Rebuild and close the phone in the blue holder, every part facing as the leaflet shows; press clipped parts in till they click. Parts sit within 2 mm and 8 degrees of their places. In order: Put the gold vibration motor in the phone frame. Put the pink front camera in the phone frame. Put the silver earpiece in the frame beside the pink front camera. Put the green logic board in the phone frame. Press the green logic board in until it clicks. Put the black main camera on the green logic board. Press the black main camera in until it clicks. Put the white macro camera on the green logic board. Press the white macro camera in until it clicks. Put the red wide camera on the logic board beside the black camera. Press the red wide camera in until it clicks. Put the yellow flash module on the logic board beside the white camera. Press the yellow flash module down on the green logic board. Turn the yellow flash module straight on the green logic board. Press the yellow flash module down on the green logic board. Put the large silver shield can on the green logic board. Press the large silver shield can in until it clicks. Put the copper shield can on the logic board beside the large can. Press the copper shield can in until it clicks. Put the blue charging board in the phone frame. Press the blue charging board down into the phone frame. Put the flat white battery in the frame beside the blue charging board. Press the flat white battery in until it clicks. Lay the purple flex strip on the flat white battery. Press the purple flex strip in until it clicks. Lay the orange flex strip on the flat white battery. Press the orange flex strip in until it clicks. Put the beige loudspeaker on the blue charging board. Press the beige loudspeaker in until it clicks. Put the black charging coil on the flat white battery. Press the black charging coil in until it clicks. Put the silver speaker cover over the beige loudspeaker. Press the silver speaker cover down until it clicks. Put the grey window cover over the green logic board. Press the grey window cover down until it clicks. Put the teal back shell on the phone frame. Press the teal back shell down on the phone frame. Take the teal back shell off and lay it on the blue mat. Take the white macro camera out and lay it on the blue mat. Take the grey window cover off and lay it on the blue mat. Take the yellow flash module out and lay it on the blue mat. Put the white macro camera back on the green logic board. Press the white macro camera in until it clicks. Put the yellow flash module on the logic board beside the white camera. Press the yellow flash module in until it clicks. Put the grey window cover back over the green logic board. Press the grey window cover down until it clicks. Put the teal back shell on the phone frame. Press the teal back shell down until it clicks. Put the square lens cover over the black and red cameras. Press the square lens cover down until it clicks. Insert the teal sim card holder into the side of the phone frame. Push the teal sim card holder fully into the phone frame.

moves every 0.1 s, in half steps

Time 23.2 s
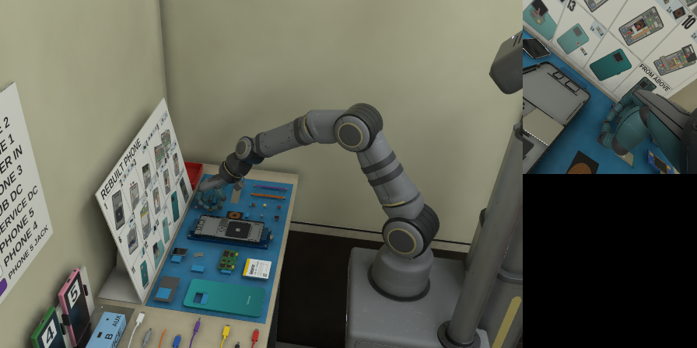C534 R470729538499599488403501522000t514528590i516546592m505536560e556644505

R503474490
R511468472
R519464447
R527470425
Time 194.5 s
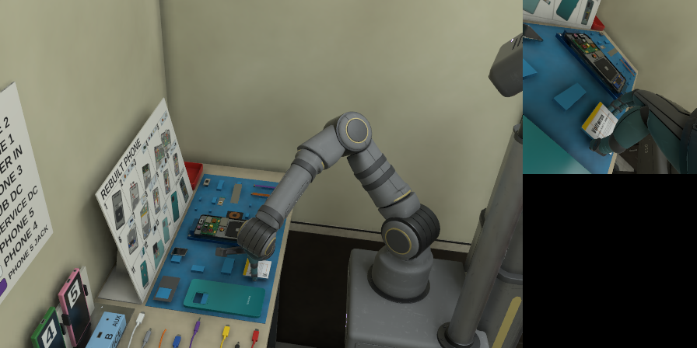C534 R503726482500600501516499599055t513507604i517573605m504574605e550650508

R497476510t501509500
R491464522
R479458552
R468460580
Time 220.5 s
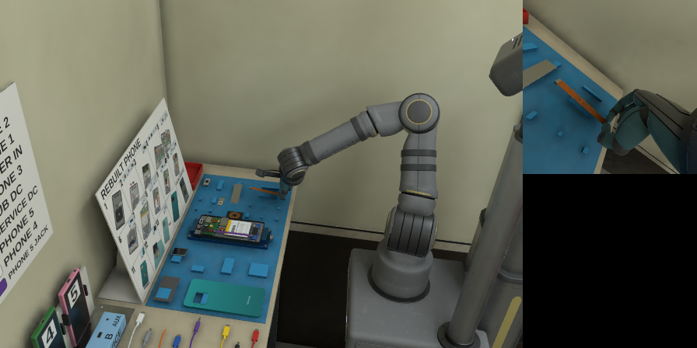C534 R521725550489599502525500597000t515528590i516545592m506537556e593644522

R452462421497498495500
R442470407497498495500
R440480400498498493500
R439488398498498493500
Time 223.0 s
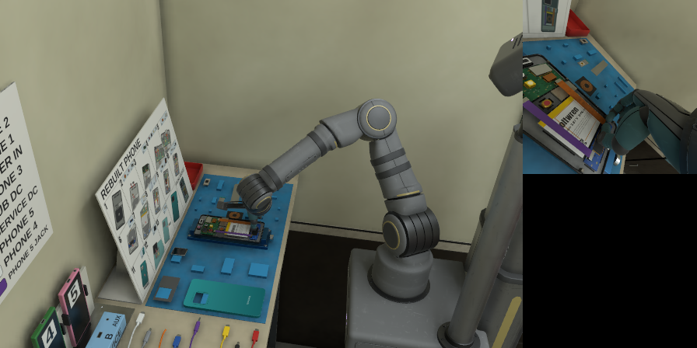C534 R501724517498600502520499598001t515528591i516545592m506537556e566646518

R498492499t500500499i500501500
R486486498496500505500t500499500i500501500
R470482496491500510500t500496500i499506500m500500502
R451484495485498514500t500497500i499507500m500500504
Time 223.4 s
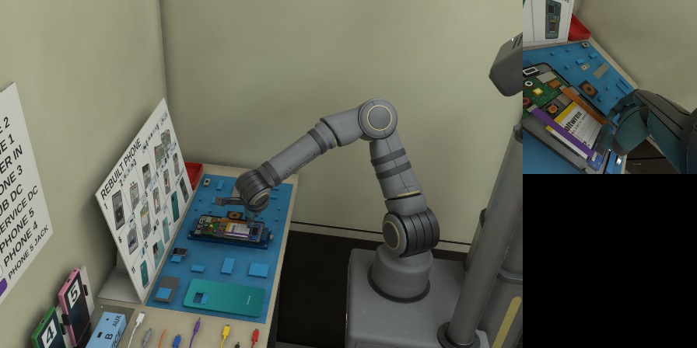C534 R498721516495600498520503598005t515526590i516549592m506537557e566646518

R441488493480498517500t500499500m500500505e489520520
R446494493482498517500e489520520
R459498495487500513500m500500503
R478498497493500508500
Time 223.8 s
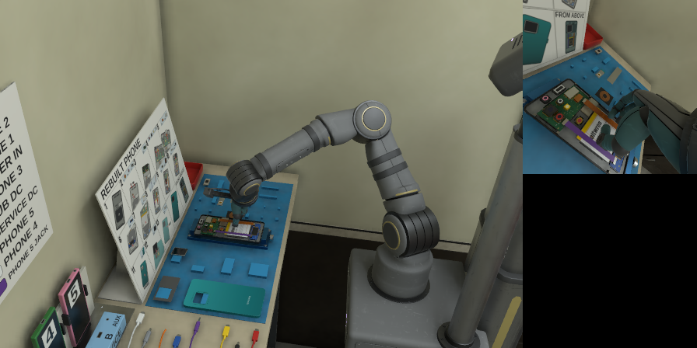C534 R489720515486598488519514597007t515526590i515553592m506537562e564649521

hold
hold
hold
R500508500500496500500
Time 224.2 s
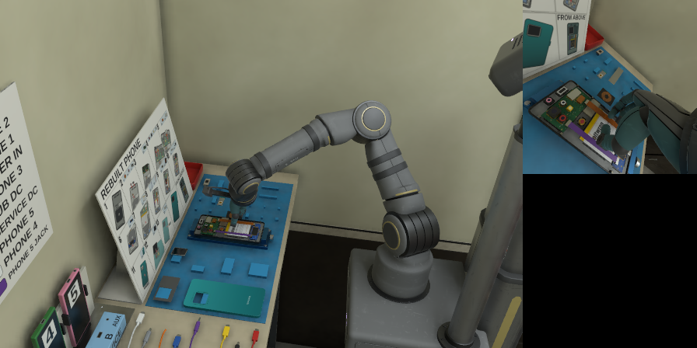C534 R488720515485598487518515597007t514526590i515553592m506537562e564649521

R501516498501494498500
R501518498
R500516500
R500518500
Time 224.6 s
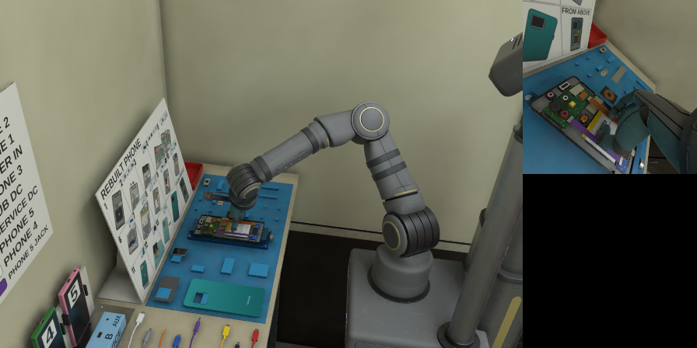C534 R489723514486598487516515598007t514526590i515553591m506537562e563650521

R500522500
R501528498500500500500
R499532496
Ri499503504
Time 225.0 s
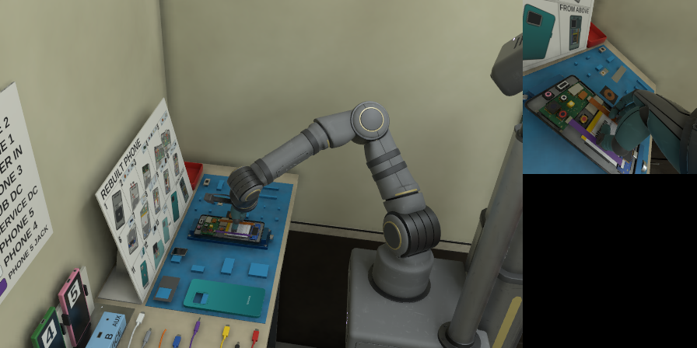C534 R489724515485598489516513598006t515526590i516551587m506537562e563650521

R498528493i498503506
Rt500504499i499501504m500500499
R498524493t501511496i500495501m500500497
R498514493t502516493i501490498
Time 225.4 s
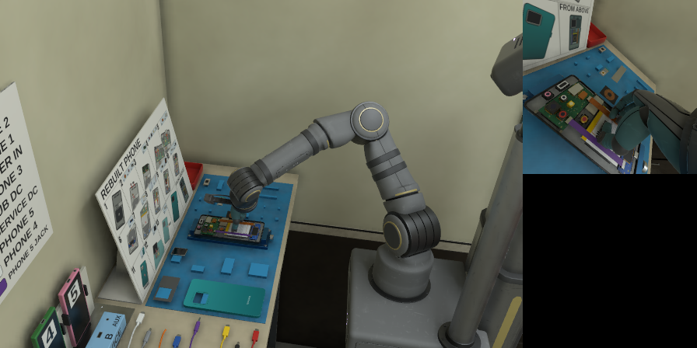C534 R489725515485598489516513598003t515528588i516550586m506537561e563650521

R498502493i501491499m500500497
R499490491t501507498i501493501m500500497
R497482495t499489505i498507507m499500502
R498476499i498509507m499500502
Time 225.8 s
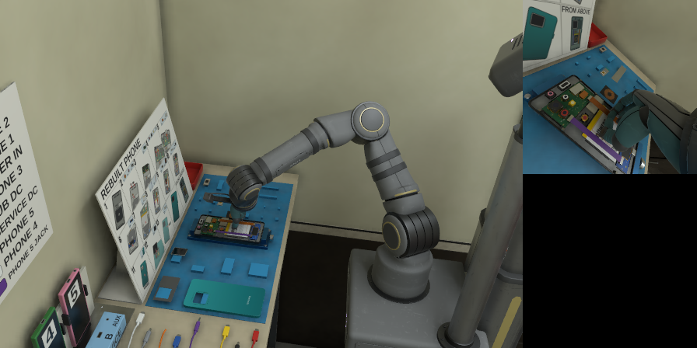C534 R489723514486598488516514598000t515533588i516548590m505537559e563650521

R499474502i498508504m500500502
Ri500502500m500500502
R500492500
Ri500499499
Rm500500501
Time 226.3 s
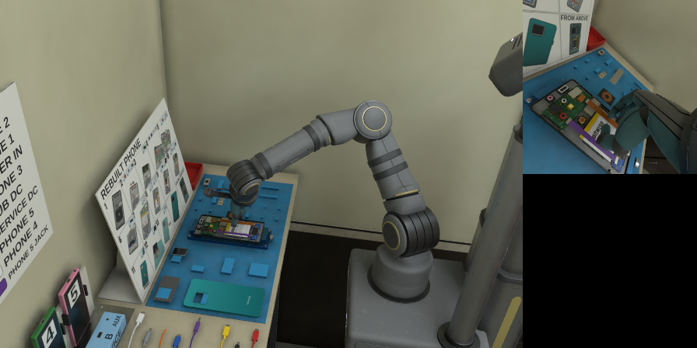C534 R489720514486598488516515598007t515526590i515553592m505536562e564649520

hold
R499500504t500497500i500503500
R492500518502500501500t499492501i499508500
R485500539t499489501i499510500
R471500568506500502500
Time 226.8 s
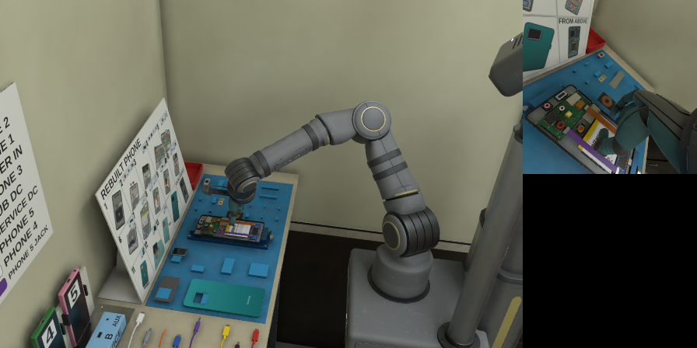C534 R487720517486598488516514598016t514519591i514559592m505537562e564649521

R464502591508502502500t499496500
R455502605508502502500t500499499e480534523
R453504613508502502500t500500499e475538525
R451504617510502503500e472542522
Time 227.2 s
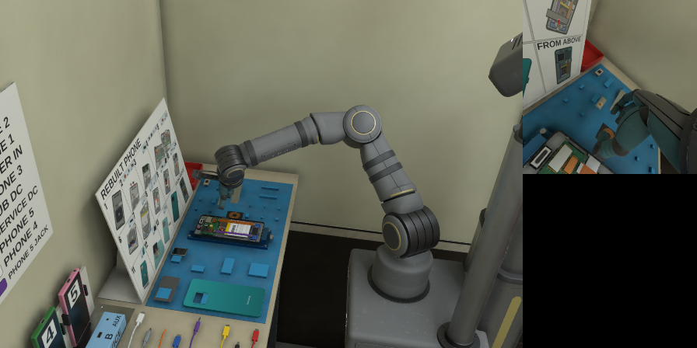C534 R479720537485599493517510598022t514515590i514563592m505537562e561655525

R453506617510502501500
R452508615510502503500
R453510611510502503500
R458512602510502503500
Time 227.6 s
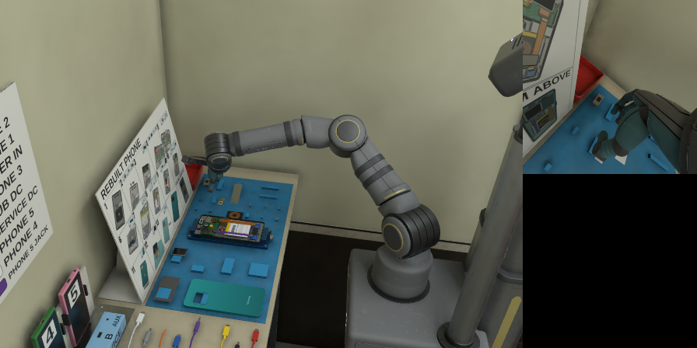C534 R471722558484599498519505598022t514515590i514563592m505537562e555663527

R465512587510502503500
R474512561
R484512537
R490510518
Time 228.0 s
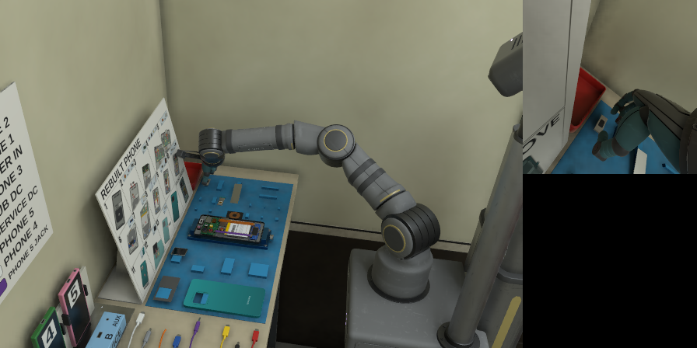C534 R466724568483599501519502598022t514515590i514563592m505537562e549670527

R496506511502500501500
hold
R499500502
R497500501
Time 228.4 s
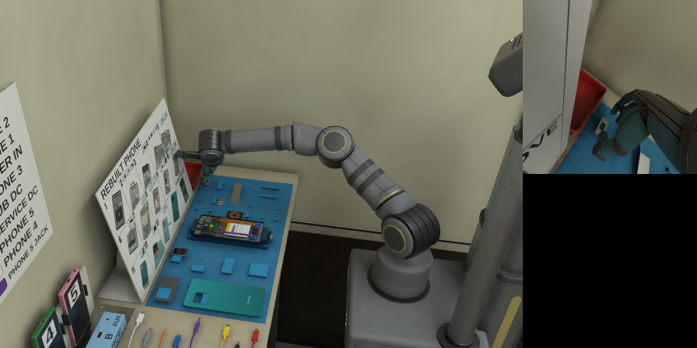C534 R466725569483598502519502598022t514515590i514563592m505537562e548671528

hold
hold
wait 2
R501506498502498501500
R501512496503498499500
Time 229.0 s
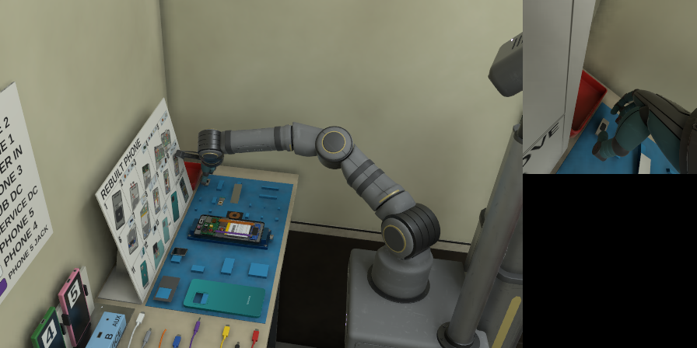C534 R466725569483598502519501598022t514515590i514563592m505537562e548671527

R503516499503498499500
R501516498
R500514500
R500508500
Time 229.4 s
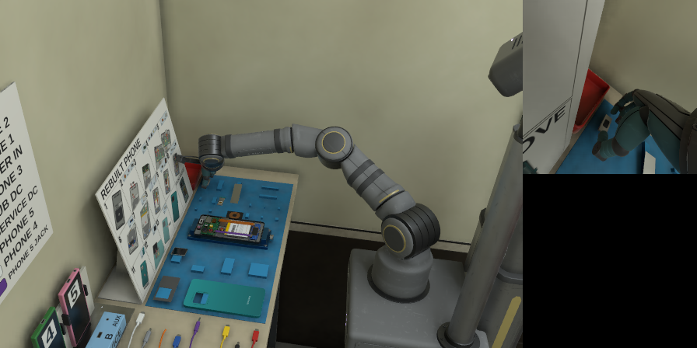C534 R466728569483599503518500598022t514515590i514563592m505537562e548671528

R500504500
hold
hold
Rt500505500i500495500
hold
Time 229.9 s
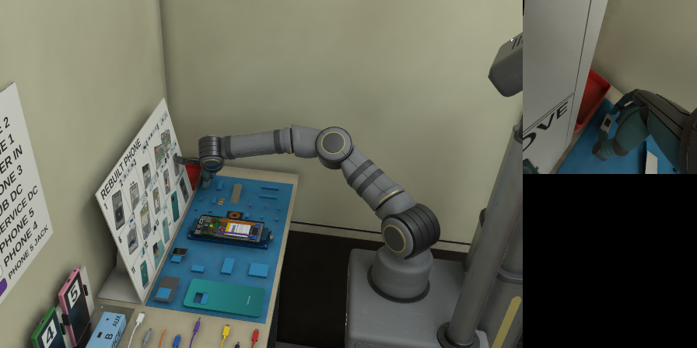C534 R466729569483599503518500598021t514516590i514563592m505537562e548672528

Ri500495500
Ri500496500
Rt500502500
Rt500499500i500498499
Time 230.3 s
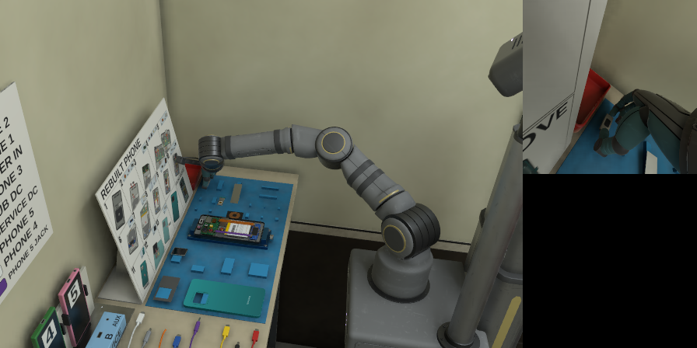C534 R466729569483599503518500598015t514520591i514558592m505537562e548672528

Rt500502499i501496498m500500498
Rm500500497
R500498500t501505499i501495499
R500494500m500500497
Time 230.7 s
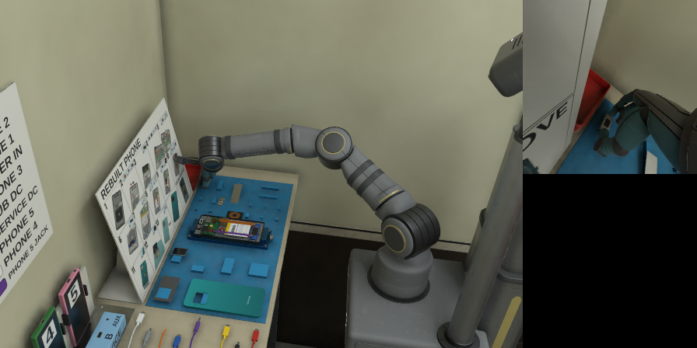C534 R466728569483599503518500598015t514519591i514557591m505537560e548672528

R503486497m500500497
R509472486
R522462465m500500497
R538460437
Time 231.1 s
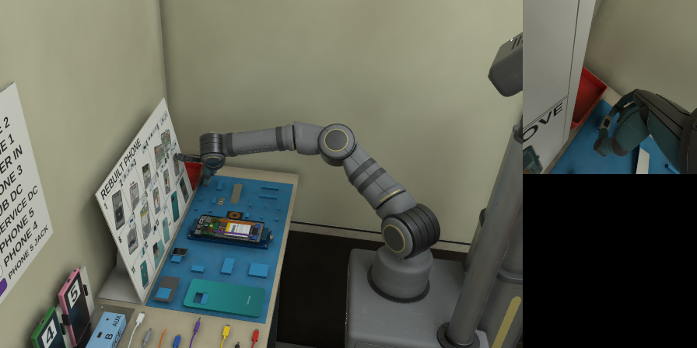C534 R467725567483598503518500598015t514519591i515557592m505537557e550668528

R551464414500502500500e552438496
R562472400m500500498
R564480395498502499500
R565486393
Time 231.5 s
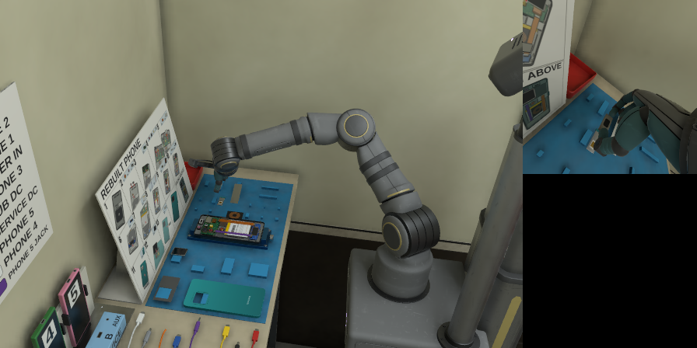C534 R476719553482598504519500598015t514520591i515557592m505537555e560657526

R565492391496502499500t500504498m500501499
R565496391
R565500391
R565504393499502497500e527466469
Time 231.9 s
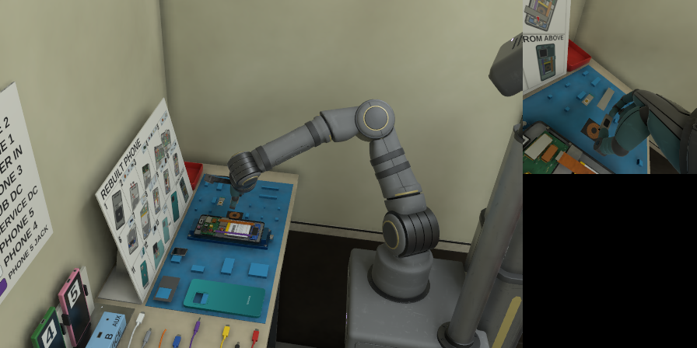C534 R487718533482598503519501598016t514520591i514557592m505538553e567647520

R560508400
R555512411
R541514431498502499500
R528516454
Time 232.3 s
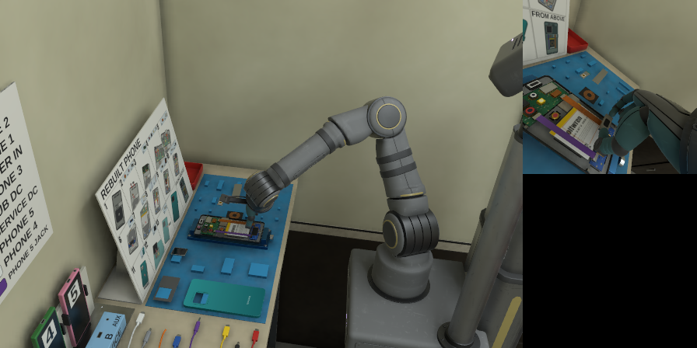C534 R499720515482598503520500598016t514520591i514557592m505538553e570643515

R514514475
R506510487
R502506494498500499500
hold
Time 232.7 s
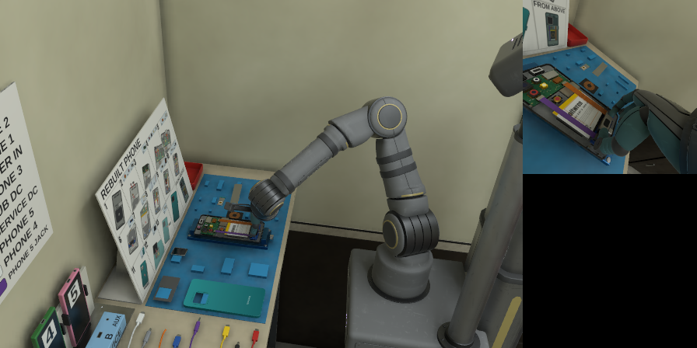C534 R501722511482598503521501598016t514520591i514557592m505538553e570642514

hold
R500500500
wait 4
R502502501
R502506501500498500500
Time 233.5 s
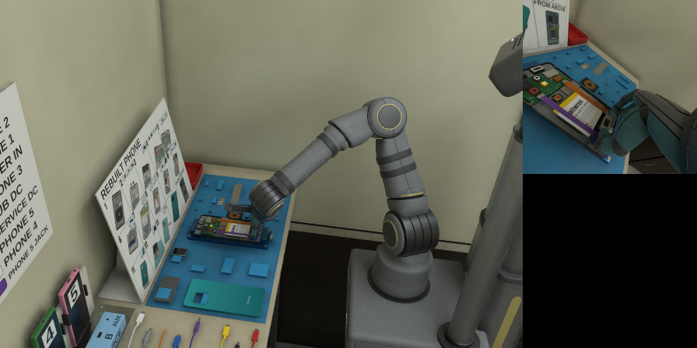C534 R501723511483598502521501598016t514520591i514557592m505538553e570643514

R502508501
hold
R500504500
hold
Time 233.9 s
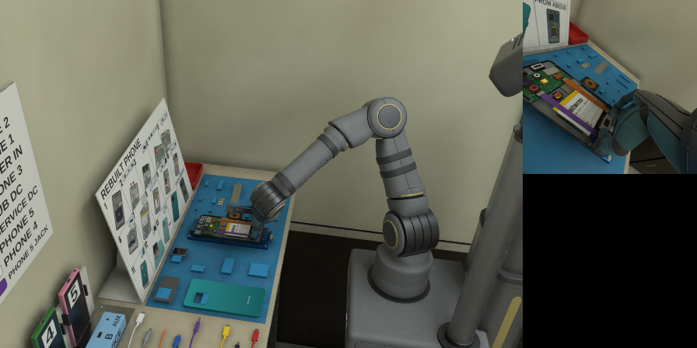C534 R501723511482598502520501598016t515520591i515557592m505538553e570643515

hold
Rt499503499i500496499
Rt500501500i500498500
Rt500499500i500501500
Rt500498500
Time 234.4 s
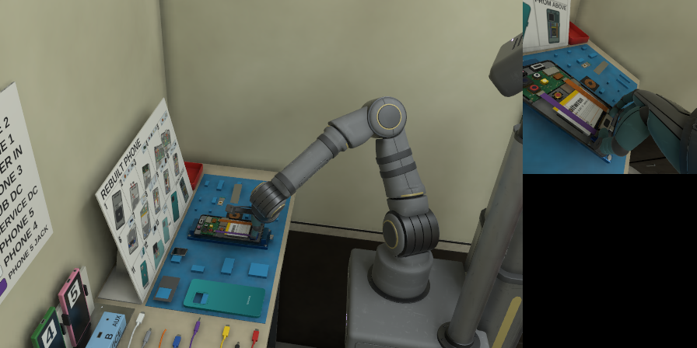C534 R501723511482598502520501598016t515520591i514557592m505538553e570643515

Rt500497500i500503500
hold
Rt500499500
Ri500501500m500499503
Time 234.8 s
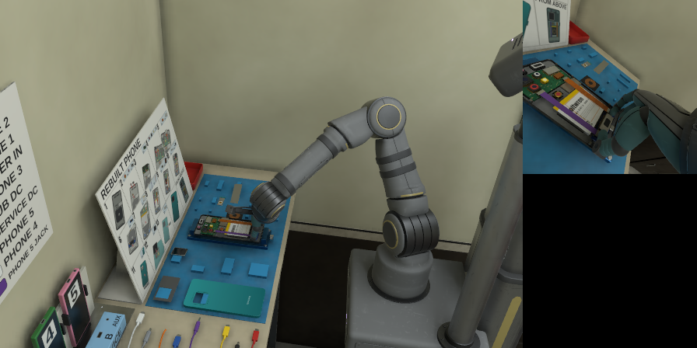C534 R501724511483598502520501598020t514517591i514560592m505538553e570643515

R499498502t500501500
R499494502m500499505
R500490500t500504500i500497500m500500507
R499486497494500498500t500505500i500495500
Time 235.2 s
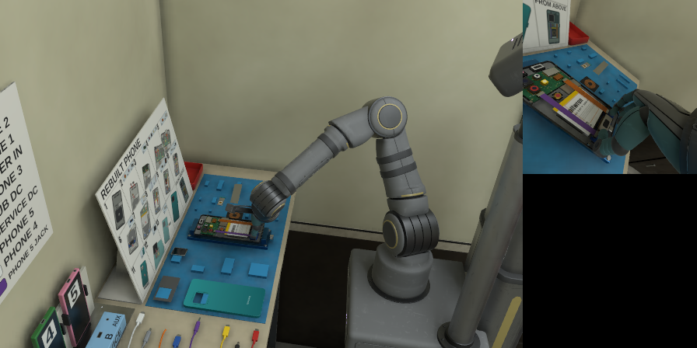C534 R501723511483598502520501598017t514519591i514559592m505536560e570642514

R498482493490498499500i500495500
R496482488484498497500i500495500
R495486484480496498500t500502500
R496494486482496496500t500502500
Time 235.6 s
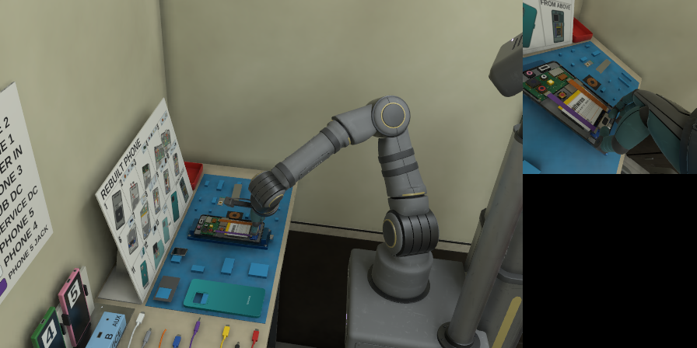C534 R501720509484599494519509598011t515522591i514554592m505537562e572643516

R497498491486498498500t500503499
Rt500499499i501498499
R499498497496500499500t500501498i501496498m500500499
Rt500499500i500499500m500500501
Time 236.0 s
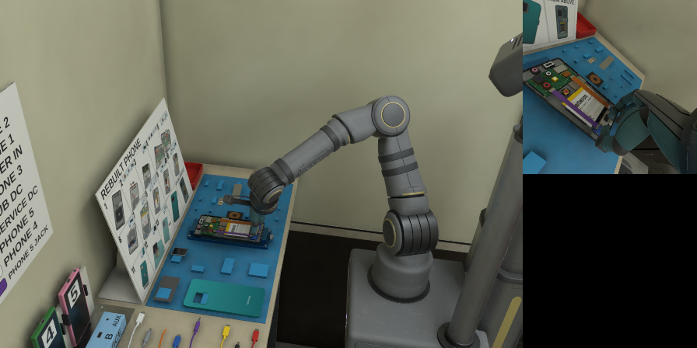C534 R501720507485598488518515597008t514524590i515551591m505537562e573644517

Rt500502499i500498499m500500499
Rt500501501i499502501m500500501
R499502502t500502500
R498508499500498500500t500501501
R498516499500496500500
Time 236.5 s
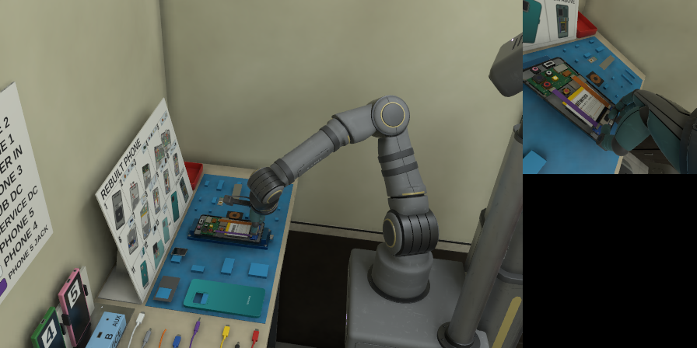C534 R501721507486598487517515597007t515526590i515553592m505537563e572644518

R498518499
R500518500500498500500
R500518500
R501522498
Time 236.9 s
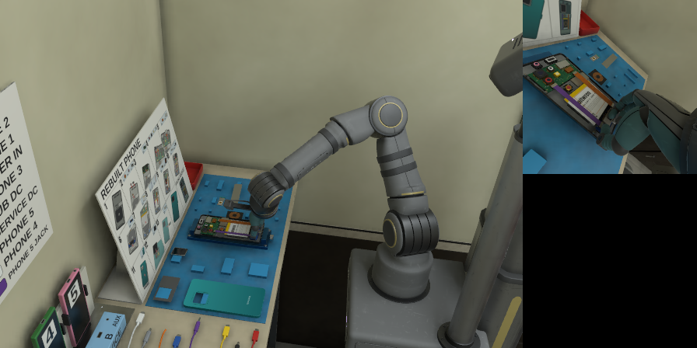C534 R501723507485598488516515598006t515526591i515552590m505537563e571644518

R501528498
R499532496
hold
Ri499503505
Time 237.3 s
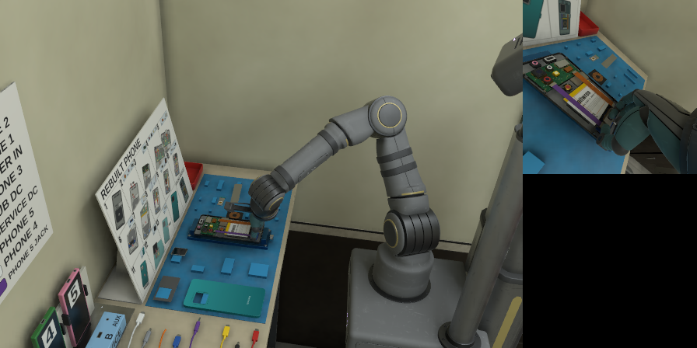C534 R501724507485598490516513598006t515526591i516551588m505537563e570644518

hold
Ri499503506
R499516496
R499504496i498504507
R499496496
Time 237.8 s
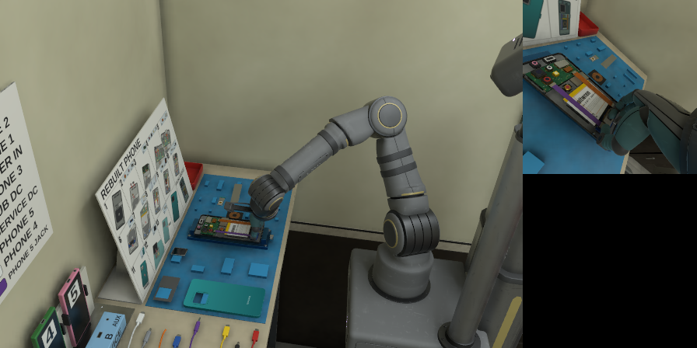C534 R501724507485598490516513598006t515526591i515551590m505537563e571644517

R499488497i498504506
R501482498
R500480500
R500484500i500500499
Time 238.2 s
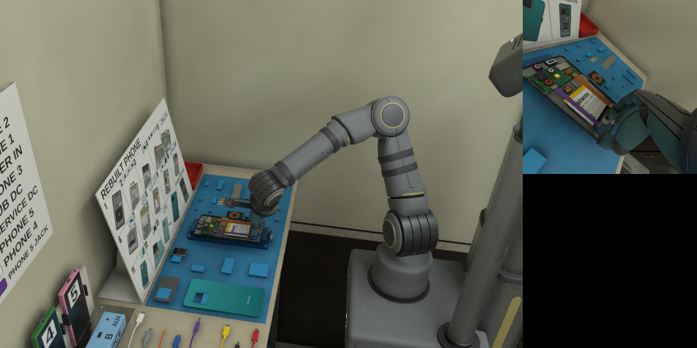C534 R501721507486598488516515598007t515526591i514555596m505537563e573644517

Ri501498497
Ri501498497
R499498502
Ri500500499
R499498504t500497500i500503499
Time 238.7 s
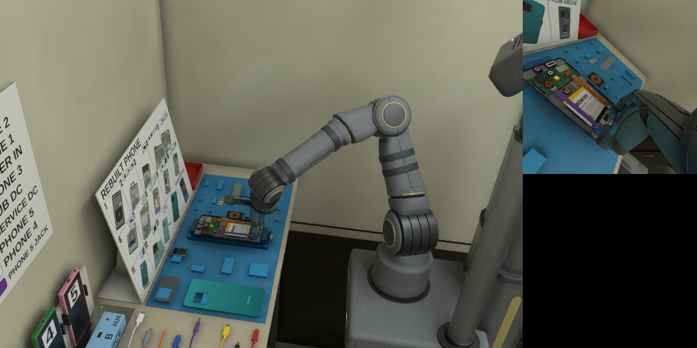C534 R501720507486598487516515598007t515526591i515553592m505537563e573643517

R492492516502500501500t499492500i499508499
R484486535504500499500t498487500i498513499
R471488564509500499500t498488500i498513500
R461496586513502498500t499491500e479518518
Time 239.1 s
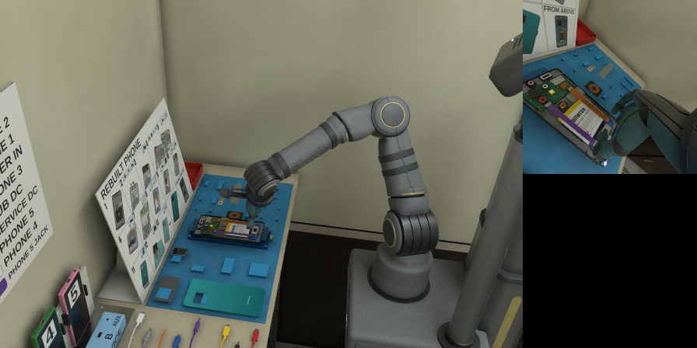C534 R497718514486599491516512598026t513514591i513566591m505537563e573644518

R454510603516502497500t499495500
R453524605516502497500t500497500
R459540594513500498500t500499500
R467550574511500499500
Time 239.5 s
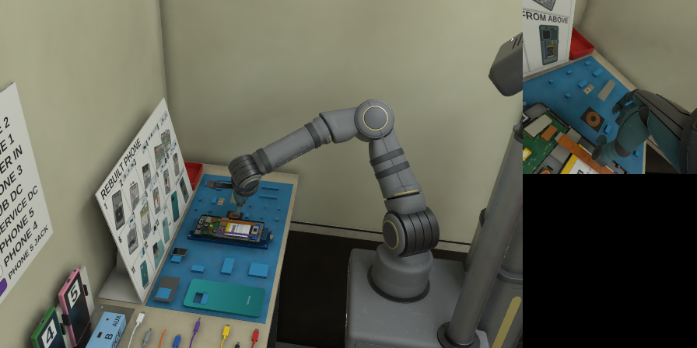C534 R490722532488599499517503598030t513510591i513569592m505537563e566649522

R479548546
R488542523
R495528509504500501500
R497520501
